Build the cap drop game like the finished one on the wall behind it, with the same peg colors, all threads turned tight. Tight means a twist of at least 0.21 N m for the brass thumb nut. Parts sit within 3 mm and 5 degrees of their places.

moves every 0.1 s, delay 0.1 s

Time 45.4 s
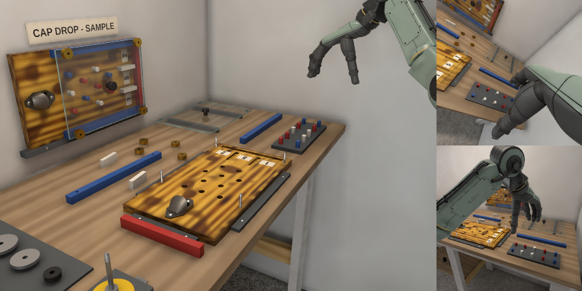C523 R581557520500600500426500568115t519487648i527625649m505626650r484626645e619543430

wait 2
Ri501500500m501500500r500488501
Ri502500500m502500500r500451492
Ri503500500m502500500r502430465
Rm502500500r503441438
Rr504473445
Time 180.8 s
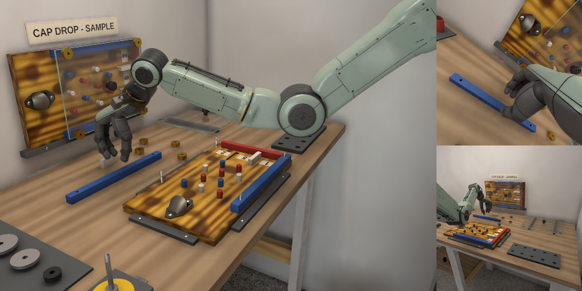C523 R432598466501600501417500555031t519531648i531581650m508582650r486548579e542559442

hold
hold
R500500501
R500502501
R500509500
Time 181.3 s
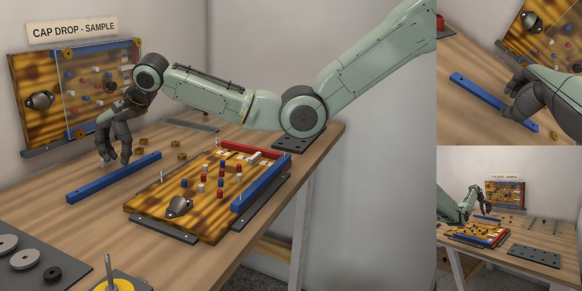C523 R432599466500600500417500555031t519531648i531581650m508582650r486548579e543560442

R500517499
R500520499499500500500
R500518499
R501513500
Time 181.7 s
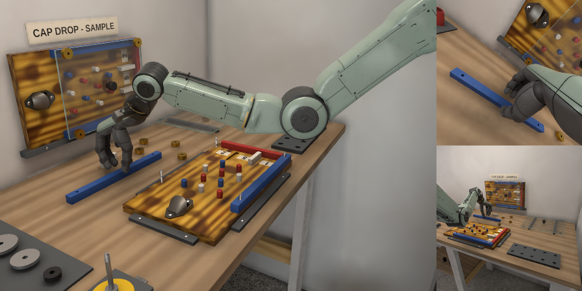C523 R431605466500600500417500555031t519531648i531581650m508582650r486548579e543561442

R501508500t500501500i500498500m500498500
R500504500t500504500i500495500m500495500
R500502500m500495500
Rt500504500i500495500m500495500
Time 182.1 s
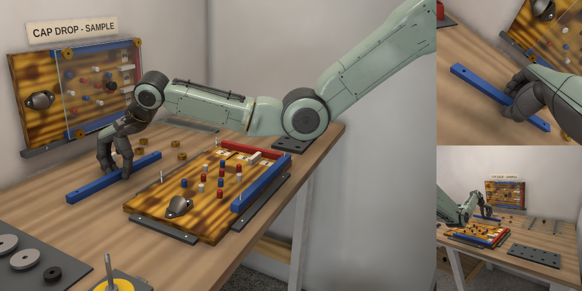C523 R431609466500600499417500555028t520532648i531579650m508580650r486548579e544561442

Rt500503500i500495500m500495500
Rt500503500i500495500m500495500
Rt500504500i500495500m500495500
Rt500501500i499499500m500499500
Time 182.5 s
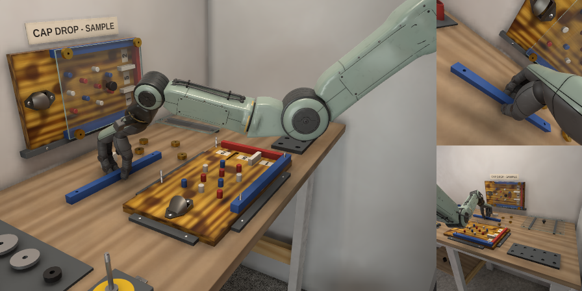C523 R431609466500600499417500555018t520536649i531573650m508573650r486548579e544561442

Rt500506498i499497499m500498498r500500499
Rt501513496i499495498m500495497r500500496
Rt501515496i499493498m499493497
R500497500r500500496
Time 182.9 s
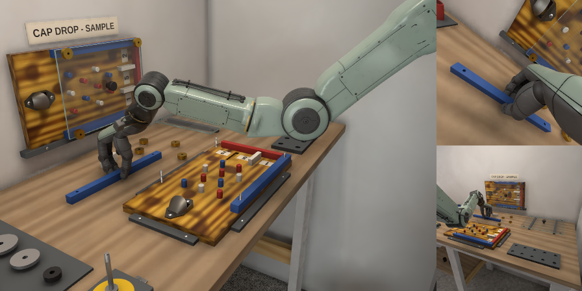C523 R431609466500600499417500555016t520538648i531572650m508572650r486549577e544561442

R500487500t501514496i499492497m499493497r500500497
R502476501r500500497
R507465502r500501497
R516462505
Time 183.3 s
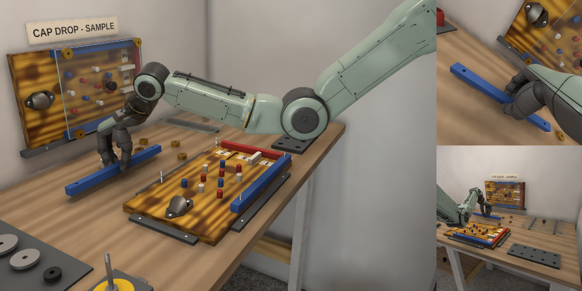C523 R432602466500600499417500555015t519538648i531572650m508572649r486549573e544561442

R530471509500499499500r500501497
R543483512500498499500
R549492514r500501497
R552497515499499499500
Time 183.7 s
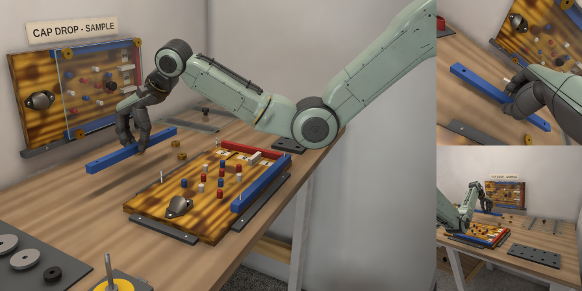C523 R446591470499600500416500554015t519538648i531572650m508572649r486550570e550567444

R553500514499498499500
R552501514r500501499
R547501513
R541502512499499498500
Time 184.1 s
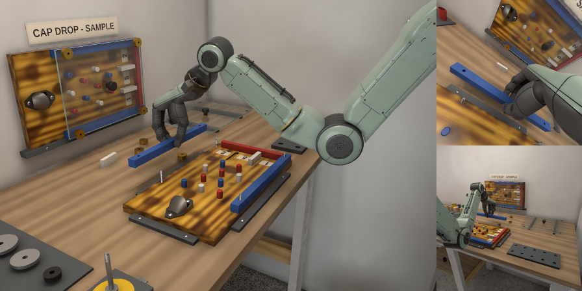C523 R469590477499600499415500552015t519538648i531572650m508572649r486551568e566577445

R526508508
R512513504
R504509501
R501503500
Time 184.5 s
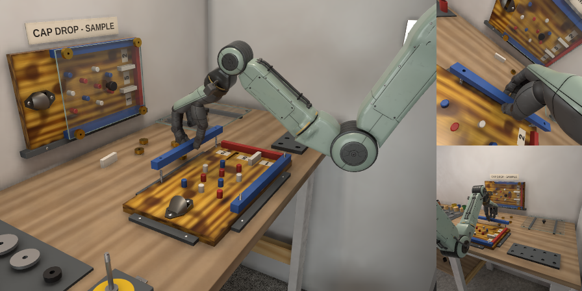C523 R478594479500600498414501551015t519538648i531572650m508572649r486551567e575582446

hold
hold
R500501499501501500500
R499503498502501500500
R499503499
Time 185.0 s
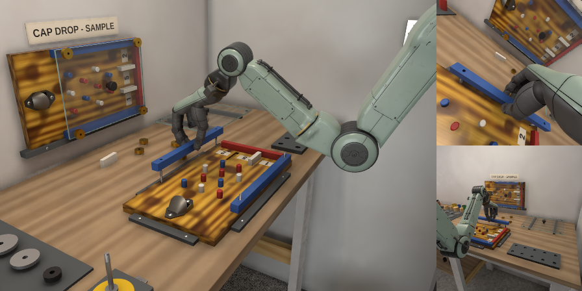C523 R479594479501600499415501552015t519538648i531572650m508572649r486551567e576582445

R500502500
R500503500
R500504500
R500503500
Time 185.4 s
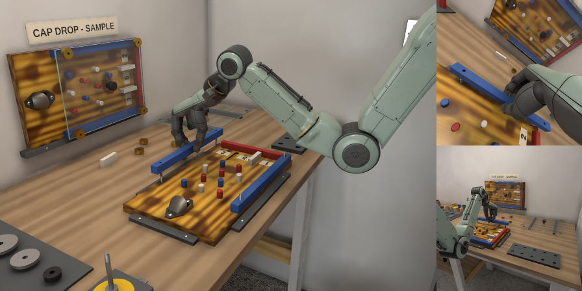C523 R478596479501600500415501552015t519538648i531572650m508572649r486551567e576582445

R501502500
R501502500
hold
hold
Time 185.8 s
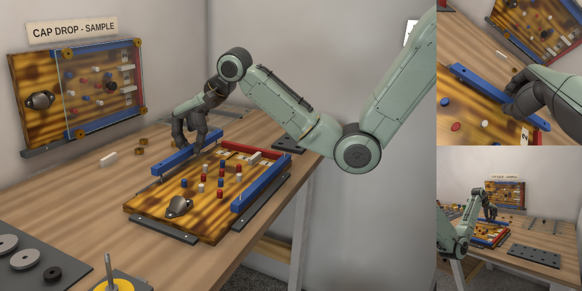C523 R478597479501600500415501552015t519538648i531572650m508572649r486551567e577583445

R500499500
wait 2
R500506500
R500512500
R500514500
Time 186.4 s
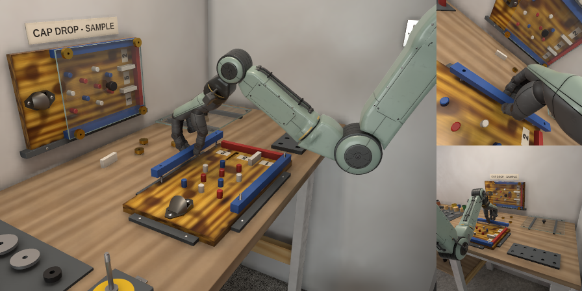C523 R478599479501600500415501552015t519538648i531572650m508572649r486551567e577583444

R500512500
R500510500
R501507500
R501503500
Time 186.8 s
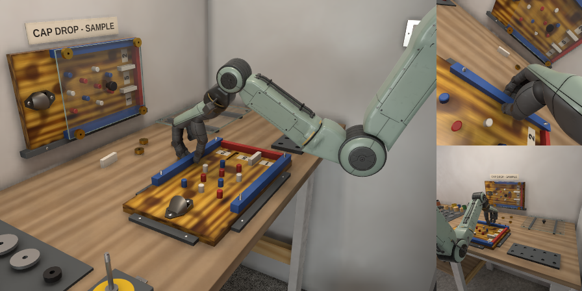C523 R478604479501600500415501552015t519538648i531572650m508572649r486551567e579584444

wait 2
Rt501507498i499496499m500497499
R500499500t500501500i500499500m500499500
Rt500499500i500501500m500501500
hold
Rt500500499i500501500m500501500
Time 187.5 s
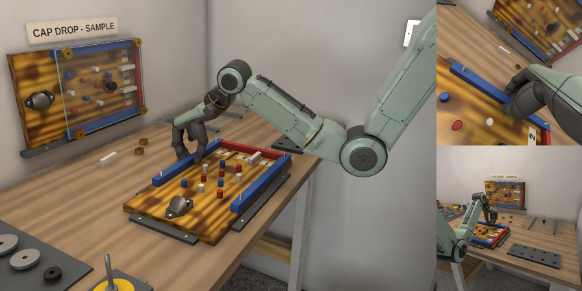C523 R478604479501600500415501552018t519536649i531572650m508573650r486551567e580584444

Rt500499500i500501500m500501500
Rt500495500i500506500m500505500r500500501
Rt500499500i500502500m500502500r500498505
R500492500i500502500m500502500r500498506
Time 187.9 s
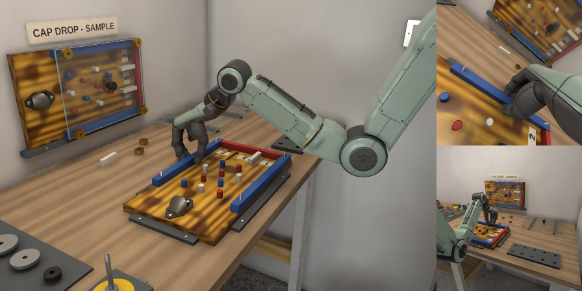C523 R478604479501600500415501552022t519534648i531575650m508575650r486551568e580584444

R499482500t500503500r500498507
R492475501r500499506
R482471503500499500500r500499505
R469475505500498500500
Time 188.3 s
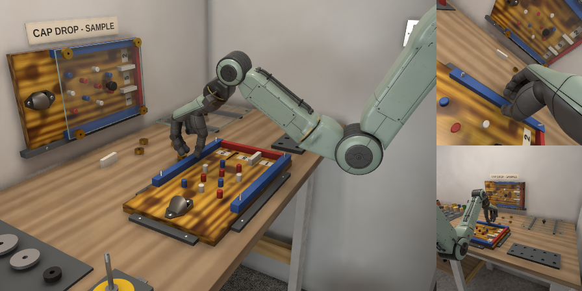C523 R477597479500600500415500552023t519535648i531577650m508577650r486549576e576582445

R458485506500497500500r500500502
R452493507500496500500
R450498507500496500500
R450500507500497501500
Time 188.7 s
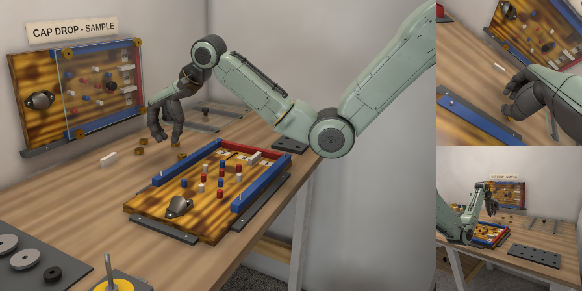C523 R460590482501600500413501549022t519535648i531577650m508577650r486548579e560573449

R451500507500497502500
R453500507500497502500
R456500507500497501500
R460501506501497501500
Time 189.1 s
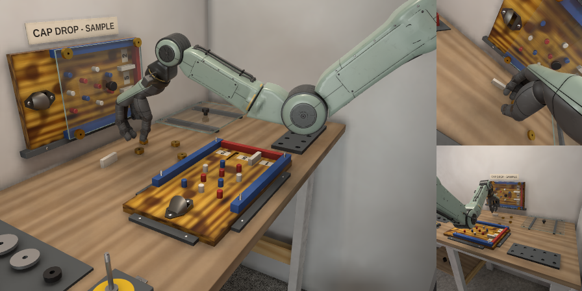C523 R439590485501600499410501544022t519535648i531577650m508577650r486549579e545560453

R465504505501497502500
R469507504500498502500
R477511504500499502500
R486517502
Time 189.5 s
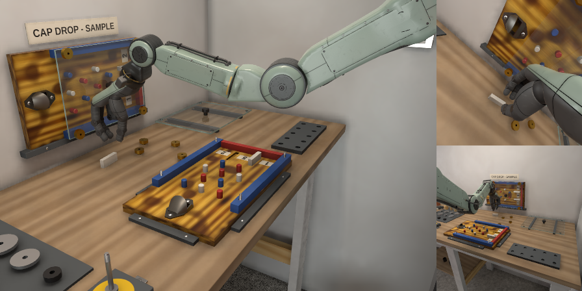C523 R423591487501600500408501540022t519535648i531577650m508577650r486549579e533545456

R494516501
R498508500
R500502500
hold
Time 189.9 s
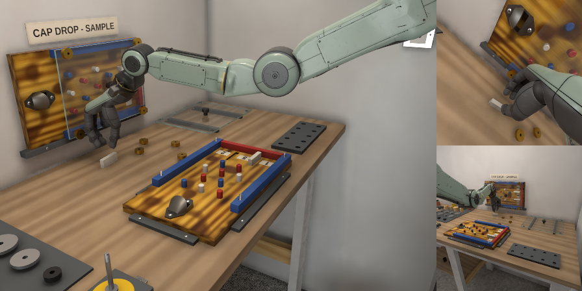C523 R418597487500600500408500540022t519535648i531577650m508577650r486549579e531541456

hold
R501506500
R501514499
R501520499
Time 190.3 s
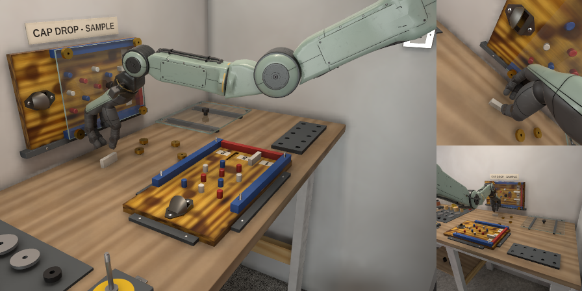C523 R418598487500600500408500540022t519535648i531577650m508577650r486549579e531542456

R500519499
R500515500
R500510500t500499500
R501506500t500503500i500496500m500496500
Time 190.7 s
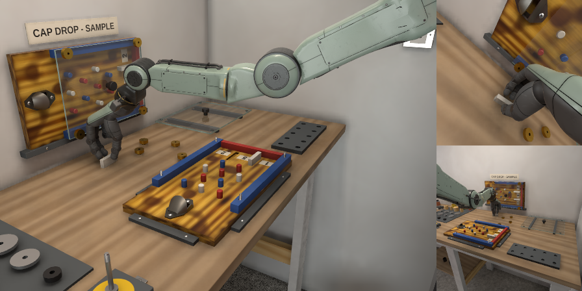C523 R419606487500600500408500540022t519535648i531577650m508577650r486549579e531541456

Rt500504500i500495500m500495500
R500501500i500495500m500495500
Rt500504500i499495500m500495500
Rt500503500i500495500m500495500
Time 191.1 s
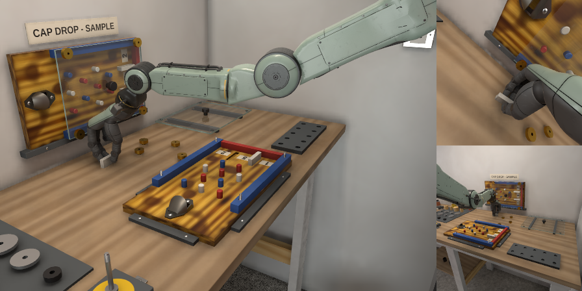C523 R419607487500600500408500540015t519539648i531572650m508572650r486549579e531541456

Rt500503500i500495500m500495500
Rt500499500i500499500m500499500
Rt501506499i499498499m500498499r500500499
Rt501512496i499496498m500496497r500500496
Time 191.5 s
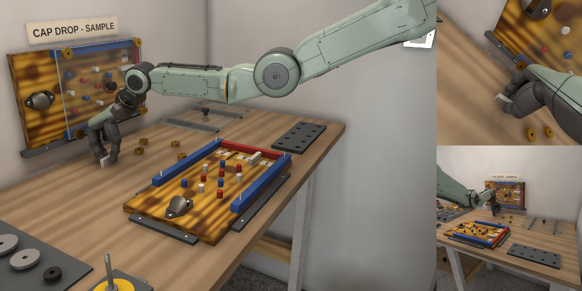C523 R419607487500600500408500540010t519539649i531568650m508568650r486549579e531541456

R501493500t502515496i499494498m500495497
R501482500t501513496i499494498r500500496
R503472501t501513496i498493497m499493497r500500497
R509465501r500500497
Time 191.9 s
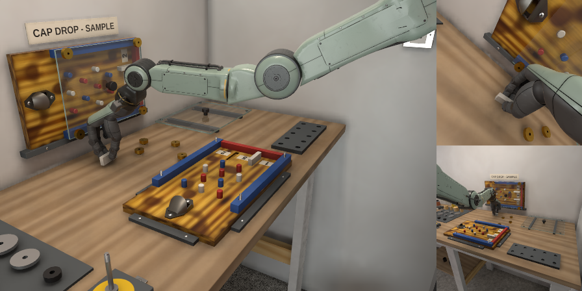C523 R419604487500600500408500540007t520542648i531568650m508569649r486549575e531542456

R517468501i499493498r500501497
R526480501500501499500
R532488501r500501497
R537493502499502499500
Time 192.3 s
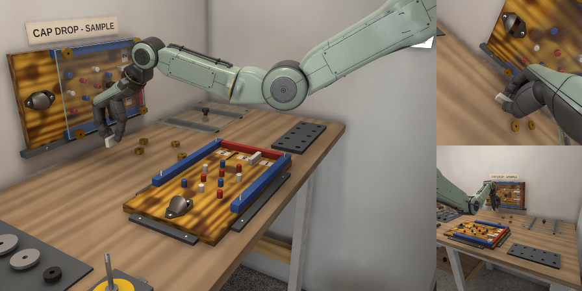C523 R426591487499600500409499541007t519542648i531568650m508568649r486549571e537550455

R543497502r500501497
R548500502500502499500
R551501502500503499500
R552501503r500501499
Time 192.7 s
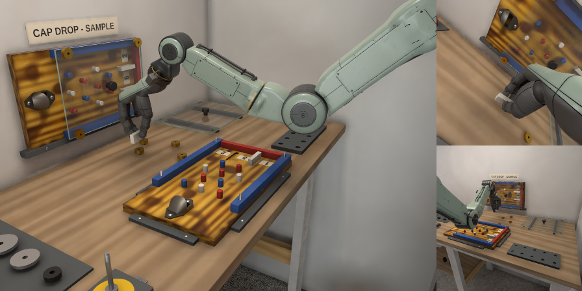C523 R444589488499600500410499543007t519542648i531568650m508568649r486551568e550564454

R553501503499502499500
R553501502499503499500
R553501502
R553501502500502498500
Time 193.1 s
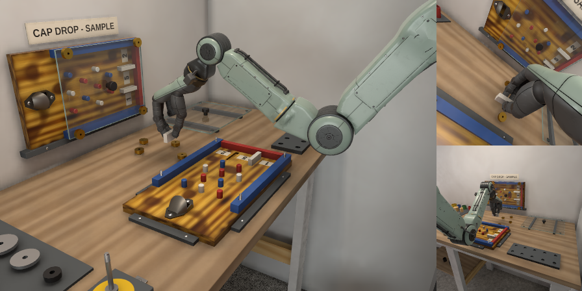C523 R467589489498600500412499547007t519542648i531568650m508568649r486551567e565576452

R553501502500503498500
R553502503
R552504503499502499500
R547510502499502499500
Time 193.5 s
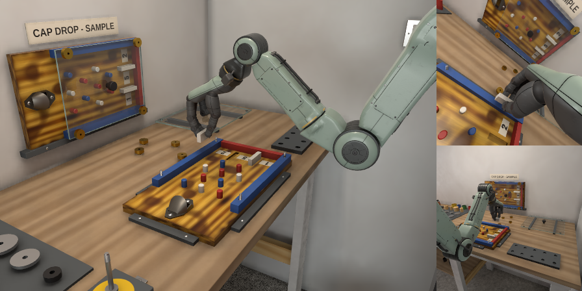C523 R490589490499600500413499549007t519542648i531568650m508568649r486551567e581584449

R537519502500502499500
R525525501
R512525500
R503519500
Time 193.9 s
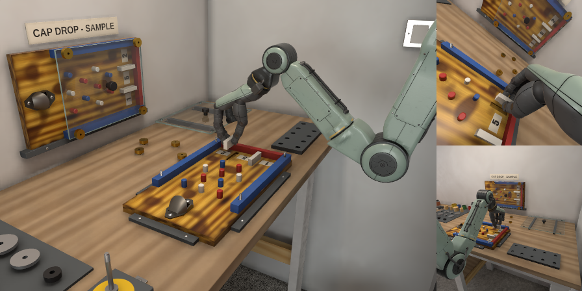C523 R506596491499600500414499552007t519542648i531568650m508568649r486551567e596588444

R500510501500500499500
hold
R500500500
hold
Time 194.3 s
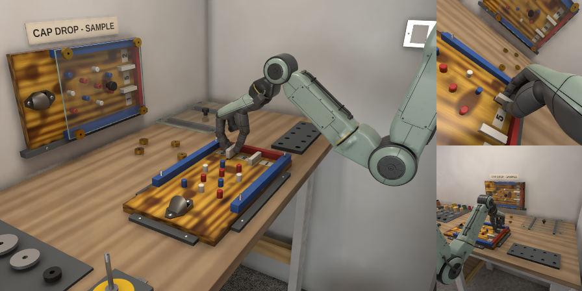C523 R507601491500600500414500552007t519542648i531568650m508568649r486551567e599589442

R500500499500500501500i498493497m500494498
R501502499500501503500
R501504499500501504500
R501504500
R501503500
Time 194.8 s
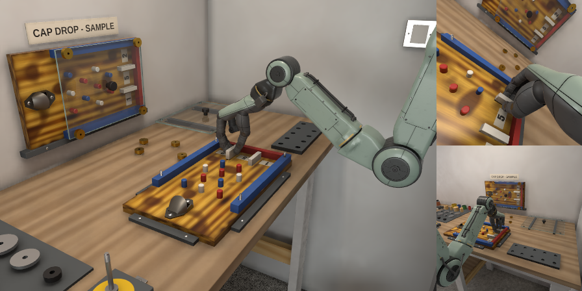C523 R507602490496600500415497552007t519542648i530568650m508568650r486551567e601590441

R500503501
R500502501
hold
hold
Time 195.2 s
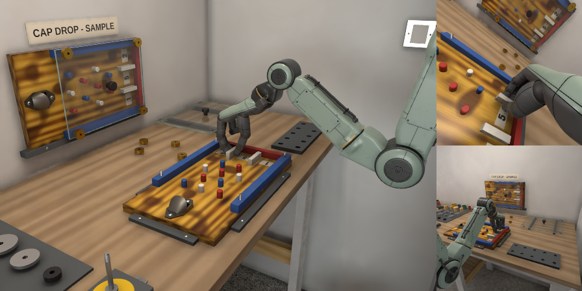C523 R507604491496600500415497552007t519542648i530568650m508568650r486551567e602590441

R500501500t501511497i499494498m500495498
R500503500t501505499i500497499m500498499
Rt500499500i500501500m499500500
Rm500501500
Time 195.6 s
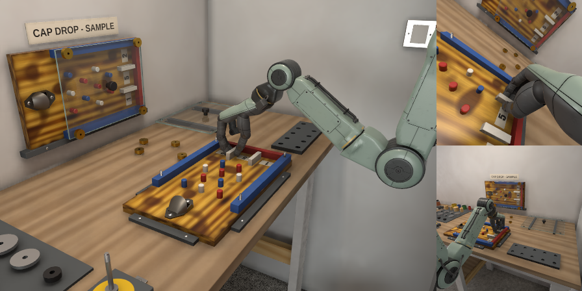C523 R507604491496600500415497552008t519541648i531568650m508568650r486551567e602590440

Rt500499500m500501500
Rt500499500i500501500m500501500
Rt500497500i500502500m500502500
R500496500i500503500m500502500
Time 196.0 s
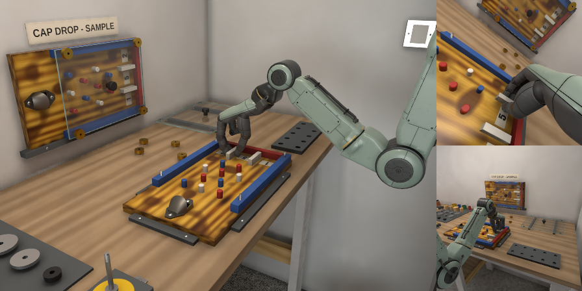C523 R507604491496600500415497552010t519541648i531570650m508570650r486551567e602590440

R500486500t500492500i500506500m500507500r500499503
R498476505t500491500i500509500m500510500r500498507
R496471515500501500500t500490500i500510500m500511499r500497508
R494473527500502500500t500495500r500498508
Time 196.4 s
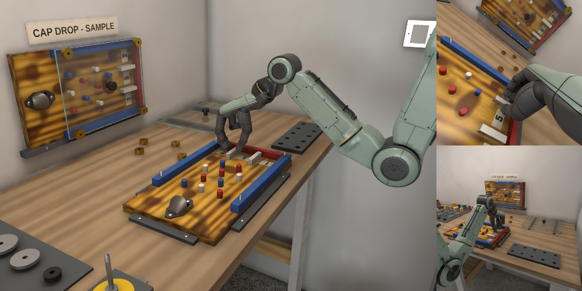C523 R507599491496600500415496552024t519534648i531576650m508577650r486550570e599589442

R491482540500503499500i500504500m500503500
R489491547500503499500r500500503
R489496549500504499500r500500502
R489499549500504499500
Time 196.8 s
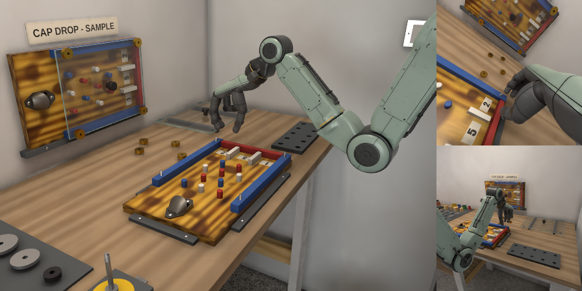C523 R503590507497600500417497556036t519528648i531583650m508584650r486548578e588585453

R489500549501504500500
R489500550501504500500
R489500550501504500500
R489500550501504500500
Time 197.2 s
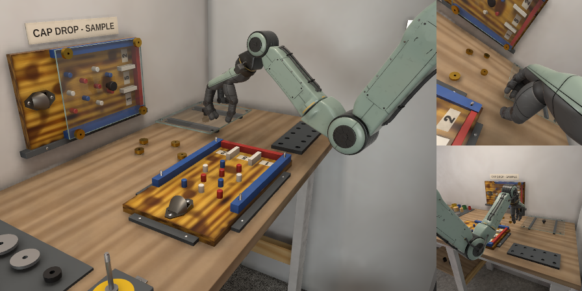C523 R498590529498600499420499560036t519528648i531583650m508584650r486548580e580579465

R489500550501504500500
R489500550501504500500
R489501549501504500500
R489501549501504500500
